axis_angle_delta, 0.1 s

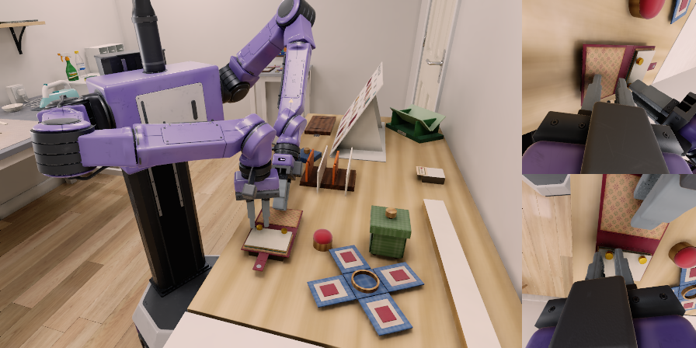R 481 -2 857, 0 0 -100, 61 79 0, 21. L 463 83 851, 34 -53 -78, 42 -66 63, 26. Base. Camera 961 -382 1303, -68 56 -47, 66 75 -5

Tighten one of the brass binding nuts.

right position: 0.0 0.0 -0.3; rotation: 0.00 0.00 1.00 32.0
left position: 0.0 0.0 -0.6; rotation: 0.50 -0.66 -0.56 0.1
base: 0.0 0.0 0.0
